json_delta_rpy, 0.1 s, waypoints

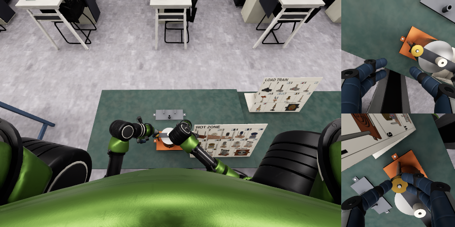R 300 -76 191, 0 -1 -100, -88 47 0, 19, tips 0 -18 143, 12 14 145, -12 21 146. L 263 120 256, 0 0 -100, 35 -94 0, 39, tips 0 29 145, 12 -27 147, -12 -28 147. Base. Head 0 66. Camera 89 -2 968, 41 0 -91, 0 -100 0

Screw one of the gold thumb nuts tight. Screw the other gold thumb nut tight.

{"right": {"position": {"x": 2.1, "y": 3.1, "z": 0.1}, "rotation": {"roll": 0.2, "pitch": -0.1, "yaw": -0.3}, "grip": 0.03, "thumb": {"thumb_x": 0.0, "thumb_y": 19.6, "thumb_z": -8.0}, "index": {"index_x": 0.0, "index_y": -7.7, "index_z": -3.0}, "middle": {"middle_x": 0.0, "middle_y": -22.0, "middle_z": -8.0}}, "left": {"position": {"x": -12.1, "y": 12.4, "z": 1.0}, "rotation": {"roll": 0.2, "pitch": 0.2, "yaw": -0.1}, "thumb": {"thumb_x": 0.0, "thumb_y": 0.1, "thumb_z": 0.0}, "index": {"index_x": 0.0, "index_y": -0.1, "index_z": -0.1}, "middle": {"middle_x": 0.0, "middle_y": 0.4, "middle_z": -0.1}}, "head": {"pan": 0.4, "tilt": -0.1}}
